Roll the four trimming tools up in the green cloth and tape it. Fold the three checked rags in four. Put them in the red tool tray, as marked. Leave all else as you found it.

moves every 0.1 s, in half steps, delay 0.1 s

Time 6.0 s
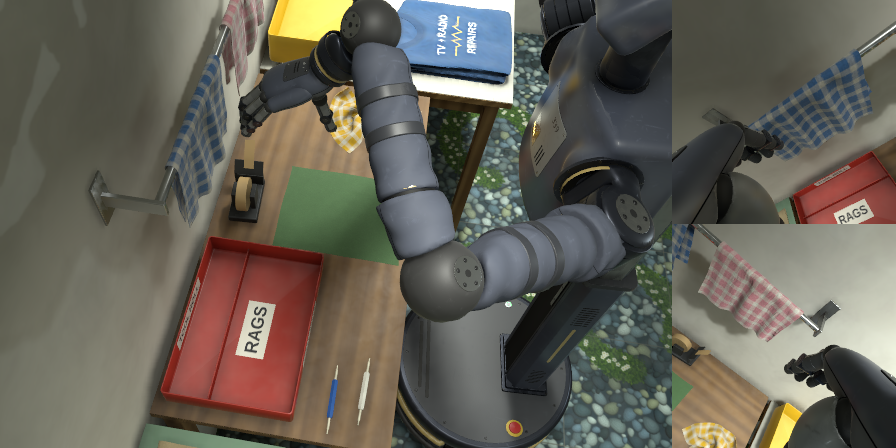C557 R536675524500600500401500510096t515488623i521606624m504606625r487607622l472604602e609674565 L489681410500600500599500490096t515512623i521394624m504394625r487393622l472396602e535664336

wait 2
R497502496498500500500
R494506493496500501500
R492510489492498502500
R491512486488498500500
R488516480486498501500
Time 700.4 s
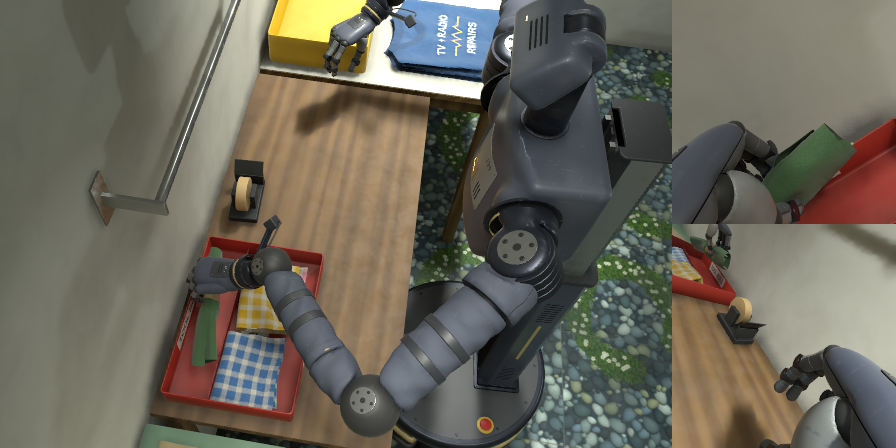C557 R513790553476593473422466448046t515516624i524578626m506578625r490540566l479539559e614726568 L446801405482598510597519483014t516468624i521440625m504438625r488443622l472441609e522751327

L499524504
L499524504498500502500e497506507
L501522504
L500520502501500504500
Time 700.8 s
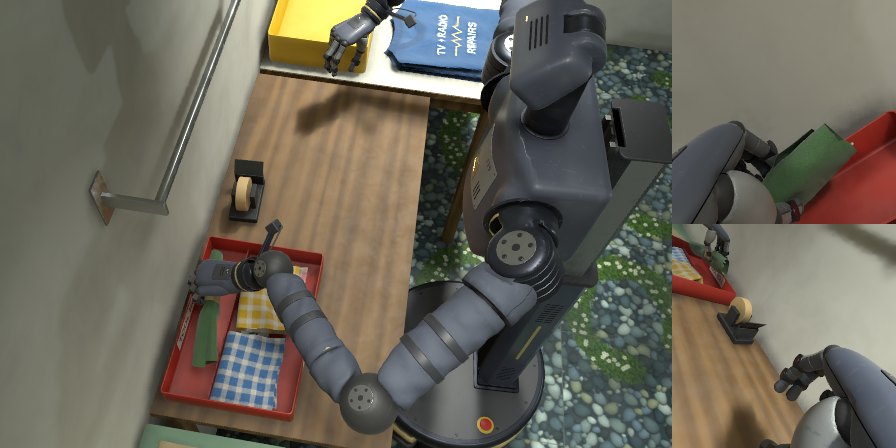C557 R513790553476593473422466448046t515516624i524577626m506578625r490540566l479539559e614726568 L446807406480598509596521483014t516468624i521440625m504438625r488443622l472441609e521754329

L500516500
L500510500
L500504500
hold
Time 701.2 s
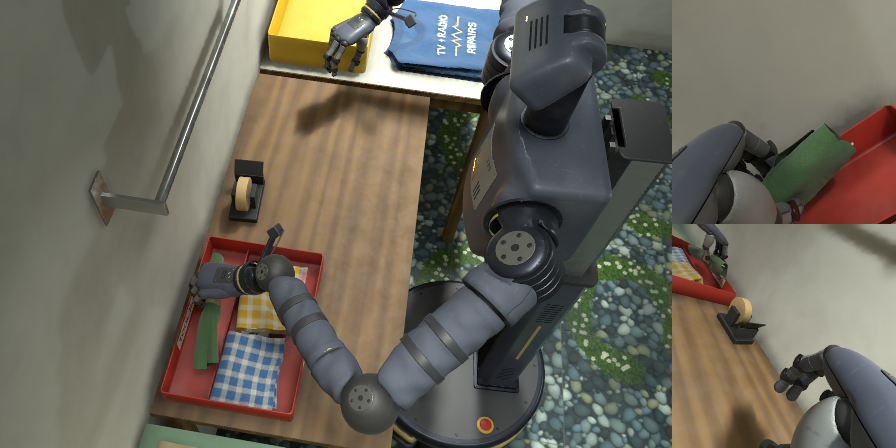C557 R513790553476593473422466448046t515516624i524578626m506578625r490540566l479539559e614726568 L446810406479597509596523483014t516468624i521440625m504438625r488443622l472441609e522756329

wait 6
L500500500
L500502500498500500500
L500506500
L500508500
L500510500
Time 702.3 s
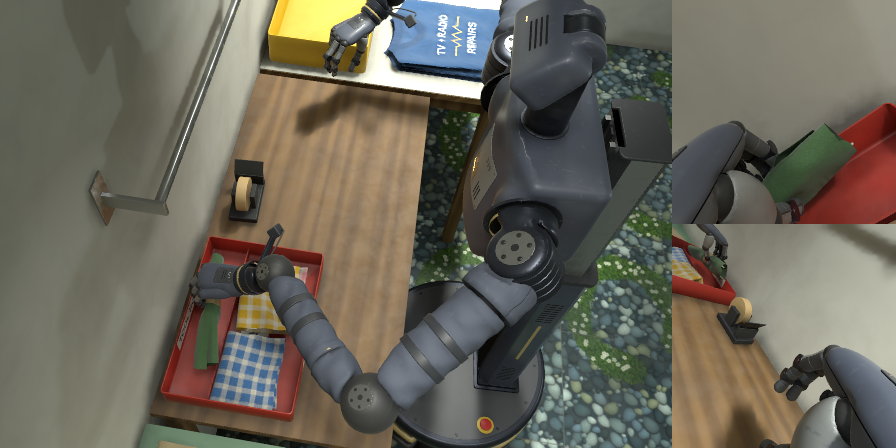C557 R513790553476593473422466448046t515516624i524578626m506578625r490540566l479539559e614726568 L446810406479597508596523483014t516468624i521440625m504438625r488443622l472441609e522756330

L500510500
L500512498498500498500
L498512498
L498512500
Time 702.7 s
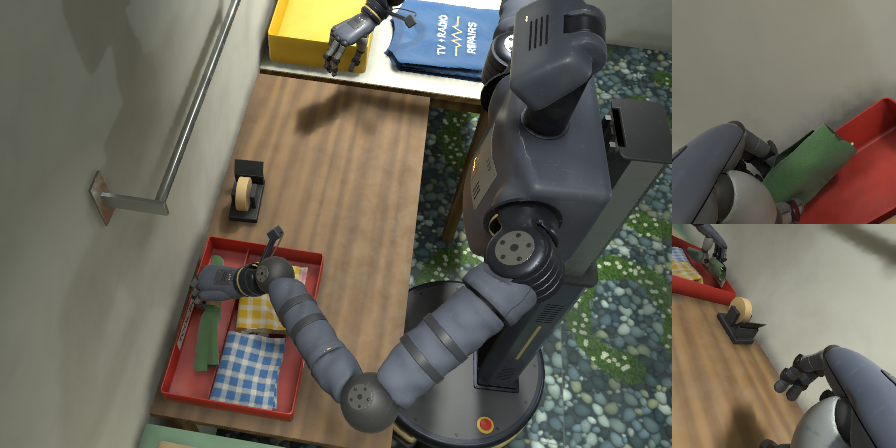C557 R513790553476593473422466448046t515516624i524578626m506578625r490540566l479539559e614726568 L445813406479598508596522483014t516468624i521440625m504438625r488443622l472441609e522757331

L500512502
L500510500
L500510500498500500500
L500510500
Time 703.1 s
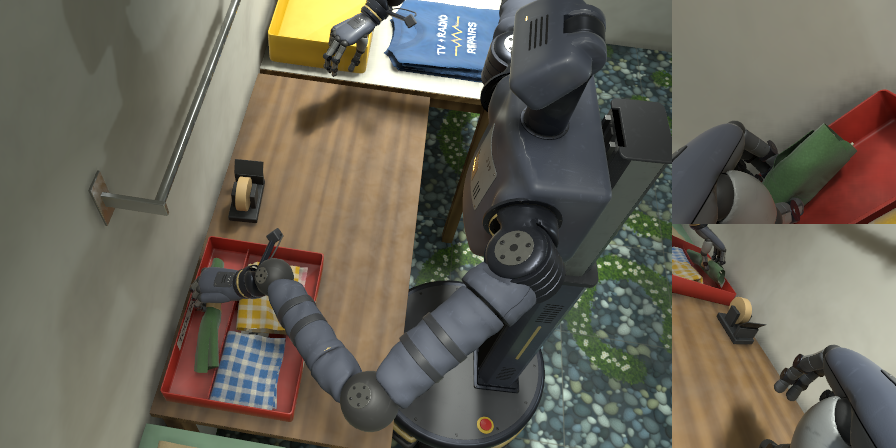C557 R513790553476593473422466448046t515516624i524578626m506578625r490540566l479539559e614726568 L445815406479598507596522482014t516468624i521440625m504438625r488443622l472441609e522759331

L500512500
L498510498
L500510500
L500512500498500498500
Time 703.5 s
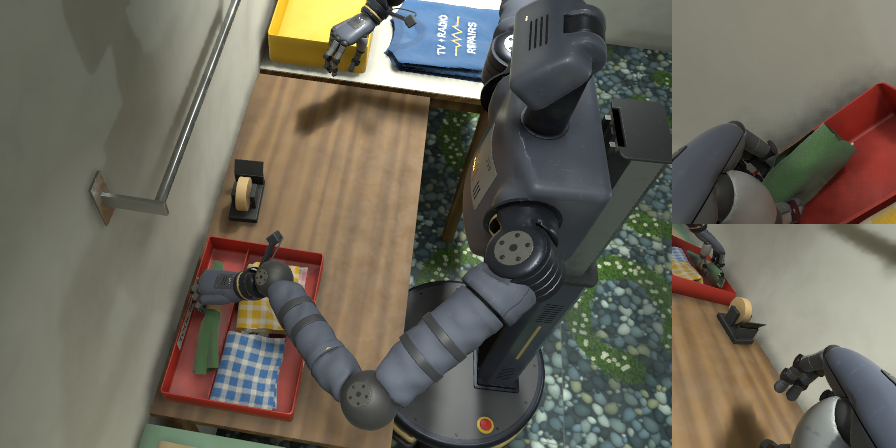C557 R513790553476593473422466448046t515516624i524578626m506578625r490540566l479539559e614726568 L445818406479598507596522482014t516468624i521440625m504438625r488443622l472441609e522760332

L500512500
L498510498
L500510500
L500510500
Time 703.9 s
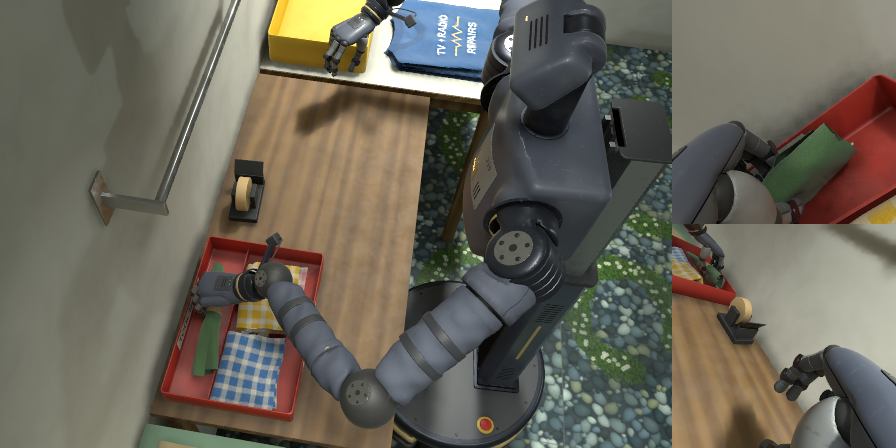C557 R513790553476593473422466448046t515516624i524578626m506578625r490540566l479539559e614726568 L445820406480598505596521482014t516468624i521440625m504438625r488443622l472441609e522760333

L500508500498500500500
hold
L500502500
hold
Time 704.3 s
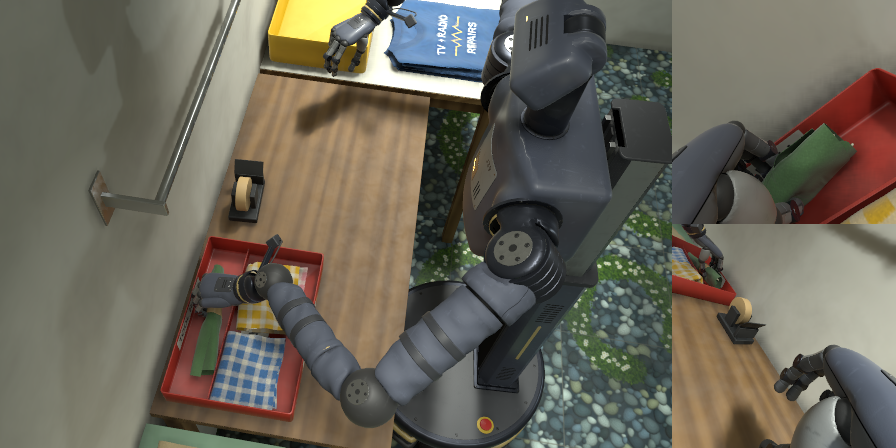C557 R513790553476593473422465448046t515516624i524578626m506578625r490540566l479539559e614726568 L445822406480598505596521482014t516468624i521439625m504438625r488443622l472441609e522761333

hold
hold
hold
L500502500
